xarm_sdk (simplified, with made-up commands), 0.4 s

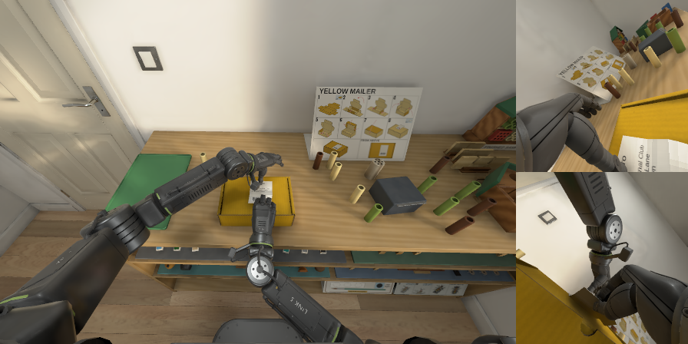R 462 -6 104, 87 -6 -49, 49 -4 87, 0, tips 12 34 104, 17 43 105, 4 44 106, -11 40 101, -23 40 92. L 580 -47 104, 20 -23 -95, -62 73 -30, 81, tips 12 11 103, 18 -89 104, 3 -90 105, -10 -90 102, -24 -88 86. Base. Head 0 49. Camera 130 0 624, 66 0 -75, 0 -100 0
right.set_servo_cartesian([462.0, -6.4, 104.4, 119.3, -0.6, 85.8])
right.set_gripper_position(0)
right.move_thumb(11.8, 34.0, 104.0)
right.move_index(16.8, 42.6, 105.4)
right.move_middle(3.7, 44.0, 105.8)
right.move_ring(-10.8, 39.5, 100.8)
right.move_little(-23.2, 39.9, 91.9)
left.set_servo_cartesian([580.0, -46.8, 103.7, -162.5, 0.2, -139.7])
left.set_gripper_position(850)
left.move_thumb(12.5, 11.0, 102.7)
left.move_index(17.6, -89.4, 103.8)
left.move_middle(3.0, -89.8, 104.9)
left.move_ring(-10.5, -90.2, 101.9)
left.move_little(-23.5, -87.6, 85.9)
base.move(0.0, 0.0, 0.0)
head.move(-0.1, 48.7)

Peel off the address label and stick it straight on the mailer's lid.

right.set_servo_cartesian([461.9, -9.6, 104.2, 119.3, -0.5, 87.6])
right.move_thumb(12.8, 42.5, 101.0)
right.move_index(16.5, 35.3, 102.5)
right.move_middle(3.8, 42.5, 105.1)
right.move_ring(-10.3, 37.5, 99.7)
right.move_little(-23.1, 40.3, 91.8)
left.set_servo_cartesian([580.3, -46.5, 100.0, -162.0, 0.2, -139.7])
left.move_thumb(12.4, 10.5, 103.3)
left.move_middle(3.1, -89.8, 105.6)
left.move_ring(-10.5, -90.3, 101.8)
left.move_little(-23.3, -87.4, 86.6)
base.move(0.1, 0.2, 0.0)
head.move(-0.2, 48.6)
